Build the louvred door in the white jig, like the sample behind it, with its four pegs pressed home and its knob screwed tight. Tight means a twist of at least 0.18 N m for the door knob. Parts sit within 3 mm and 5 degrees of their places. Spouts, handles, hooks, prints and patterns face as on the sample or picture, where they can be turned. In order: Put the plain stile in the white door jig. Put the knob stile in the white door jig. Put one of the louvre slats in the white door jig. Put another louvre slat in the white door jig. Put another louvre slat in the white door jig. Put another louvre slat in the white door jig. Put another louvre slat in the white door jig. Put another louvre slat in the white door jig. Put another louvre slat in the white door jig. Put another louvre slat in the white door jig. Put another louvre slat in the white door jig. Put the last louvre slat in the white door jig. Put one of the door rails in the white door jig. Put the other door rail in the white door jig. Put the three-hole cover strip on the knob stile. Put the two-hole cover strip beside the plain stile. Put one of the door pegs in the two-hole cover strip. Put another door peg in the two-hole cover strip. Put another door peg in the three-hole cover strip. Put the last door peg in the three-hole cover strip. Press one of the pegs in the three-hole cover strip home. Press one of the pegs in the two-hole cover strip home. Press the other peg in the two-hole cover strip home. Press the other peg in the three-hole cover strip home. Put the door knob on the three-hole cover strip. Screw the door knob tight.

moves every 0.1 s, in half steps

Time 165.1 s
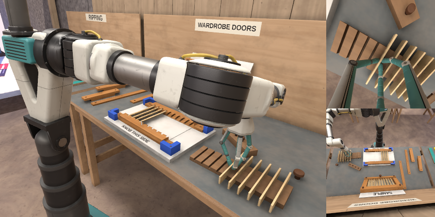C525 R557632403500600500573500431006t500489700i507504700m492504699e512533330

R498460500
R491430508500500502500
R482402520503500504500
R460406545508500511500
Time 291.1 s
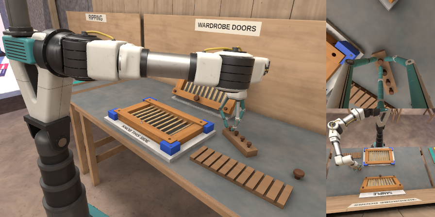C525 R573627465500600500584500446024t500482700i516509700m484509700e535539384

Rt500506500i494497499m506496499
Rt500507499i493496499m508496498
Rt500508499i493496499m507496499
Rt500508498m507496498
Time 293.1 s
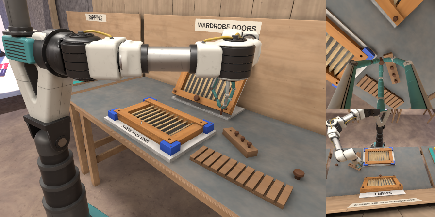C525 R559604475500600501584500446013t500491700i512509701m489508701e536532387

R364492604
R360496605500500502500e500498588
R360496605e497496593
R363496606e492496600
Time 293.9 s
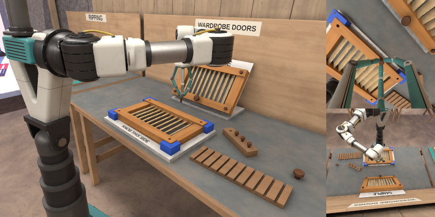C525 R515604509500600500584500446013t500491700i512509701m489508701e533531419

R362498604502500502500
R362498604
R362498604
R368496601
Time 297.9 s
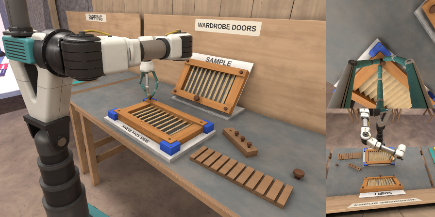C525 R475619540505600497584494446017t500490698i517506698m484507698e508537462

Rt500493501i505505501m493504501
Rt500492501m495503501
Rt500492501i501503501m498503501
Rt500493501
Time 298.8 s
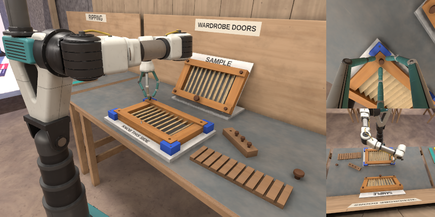C525 R475619540505600497584494446036t500476700i521512699m479512700e508537462

R503460493t500504499i496498499m505498499
R529454472t500509497i490494497m511494496
R562462444t500501500i499500500m502499500
R595478417t500505499i495497499m505497499
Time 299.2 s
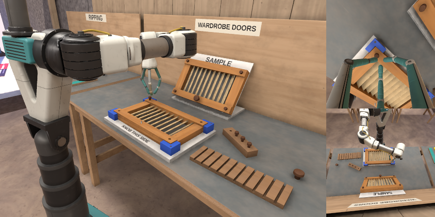C525 R481613535506600497584494446022t500482699i515509698m486508698e512534458

R612490401500502502500t500497502i504502502m495503502
R619498394
R620502391t500496501
R620504389498500502500
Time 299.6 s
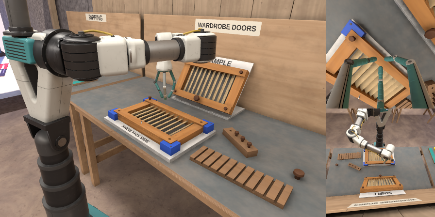C525 R500613519505600498584495446028t500480700i517510699m482510699e525533439

R622504389
R622504389500500502500
R622504389
R620504389500500502500e526500372
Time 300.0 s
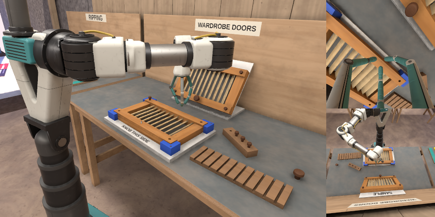C525 R521614501503600498584496446028t500479699i517510699m482510699e533534417

R620502391e518498380
R620502391500500502500e511498387
R620502391
R622502389
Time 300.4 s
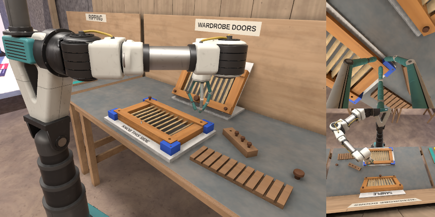C525 R541615484502600498584498446028t500479699i517510699m482510699e536534398

R622502389500500500500
R622502391
R620504391500500502500
R615504396
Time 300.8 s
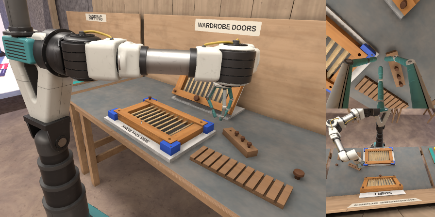C525 R559616468501600499584498446028t500479699i517510699m482510699e535535383

R606506402
R581514426502500500500
R553520450
R527518474
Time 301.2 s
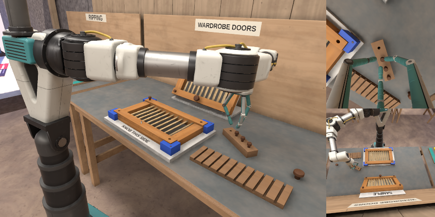C525 R574618455500600500584500446028t500479699i517510699m482510699e534536376

R510510488
hold
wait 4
R496496501
hold
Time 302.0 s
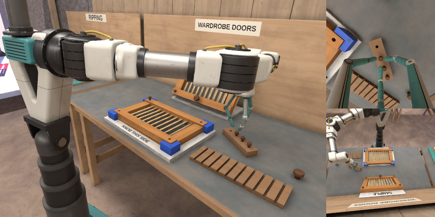C525 R576620454500600500584499446028t500479699i517510699m482510699e534536375

hold
R496510501
R496524501
R498536500
R498536500
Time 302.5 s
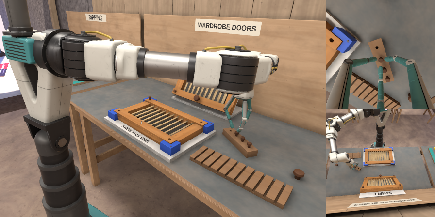C525 R576623454500600500584499446028t500479699i517510699m482510699e534537376

R498526498
hold
hold
hold
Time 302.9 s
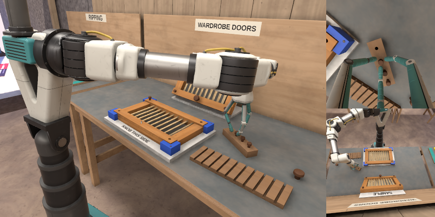C525 R576627454500600500584499446028t500479699i517510699m482510699e534538376

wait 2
Rt500503501i496498501m504498501
Rt500504501i495497500m505497500
Rt500505501i494497500m506497500
Rt500506500i493496499m507496499
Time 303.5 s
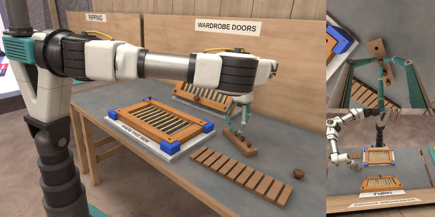C525 R576627454500600500584499446020t500483700i514508700m486508700e534538376

Rt500507499i493496499m506496499
Rt500508498i493496498m507496498
Rt500509497i492495497m507495498
Rt500510497
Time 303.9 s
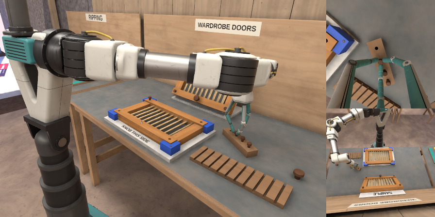C525 R576627454500600500584499446013t500487700i511507700m489507700e534538376

Rt500511497
hold
Ri494494497
hold
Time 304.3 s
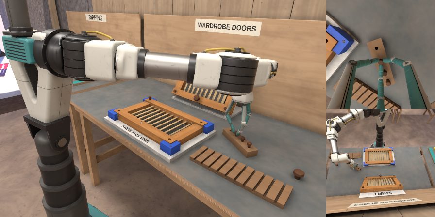C525 R576627454500600500584499446013t500488700i510508700m488508701e534538376

hold
R496476501e500490500
R496452501
R498418500
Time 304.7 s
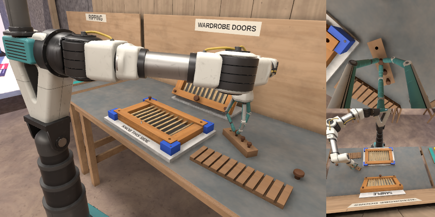C525 R576626454500600500584499446013t500489700i511508700m488508701e534537376

R492396502
R466390515
R433400532500500502500
R397430554
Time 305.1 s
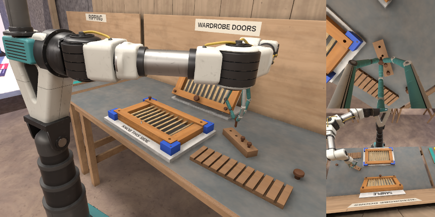C525 R572608456500600500584500446013t500489700i511508700m488508701e534533375

R369460568
R356484575e507494533
R360494574500500502500e507494543
R382496559
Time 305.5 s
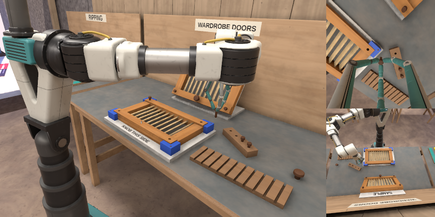C525 R551604467500600500584500446013t500489700i511508700m488508701e535532379

R409496545501500504500
R444498526
R472498512
R489498504
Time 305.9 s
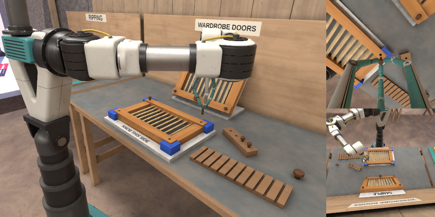C525 R539604473499600500584501446013t500489700i511508700m488508701e535531384

hold
hold
hold
R498516498498500500500
R498532498
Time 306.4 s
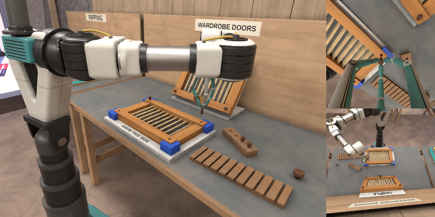C525 R539604473498600500584502446013t500489700i511508700m488508701e535532384

R498546498496500501500
R498544500
R498538500
R498528500
